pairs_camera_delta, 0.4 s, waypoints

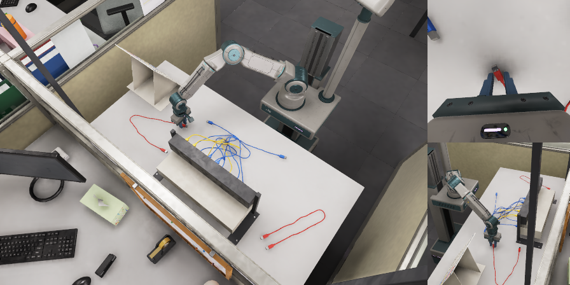R -175 -104 1677, 2 47 88, -65 68 -35, 23. Base. Camera 1431, -4 -48 -88

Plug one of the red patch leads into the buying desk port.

position x=-3 y=-3 z=-2 rotation rx=-10.6 ry=+10.2 rz=-5.7 | base forward=+0 left=+0 turn_left=+0.0
